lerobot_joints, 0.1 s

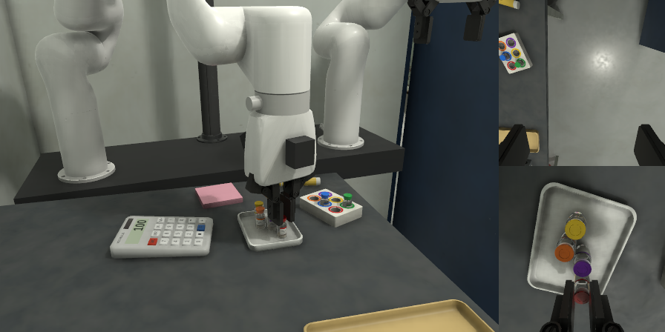R joints 61 27 -26 112 16 45 -167, 489 -5 808, 0 0 -100, -22 97 0, 13. L joints 88 -47 -58 119 -38 90 -140, 447 292 1044, 0 0 -100, 0 100 0, 89. Camera 993 -195 1084, -90 25 -36, 28 96 -2
{"right_j1.pos": 60.9, "right_j2.pos": 27.3, "right_j3.pos": -25.6, "right_j4.pos": 111.5, "right_j5.pos": 16.3, "right_j6.pos": 44.6, "right_j7.pos": -166.9, "right_grip.pos": 15, "left_j1.pos": 87.7, "left_j2.pos": -46.5, "left_j3.pos": -57.7, "left_j4.pos": 119.2, "left_j5.pos": -37.9, "left_j6.pos": 90.1, "left_j7.pos": -139.8, "left_grip.pos": 100}

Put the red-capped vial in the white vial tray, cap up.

{"right_j1.pos": 60.8, "right_j2.pos": 27.4, "right_j3.pos": -25.6, "right_j4.pos": 111.6, "right_j5.pos": 16.3, "right_j6.pos": 44.5, "right_j7.pos": -166.9, "right_grip.pos": 26, "left_j1.pos": 87.7, "left_j2.pos": -46.5, "left_j3.pos": -57.7, "left_j4.pos": 119.2, "left_j5.pos": -37.9, "left_j6.pos": 90.1, "left_j7.pos": -139.9, "left_grip.pos": 100}
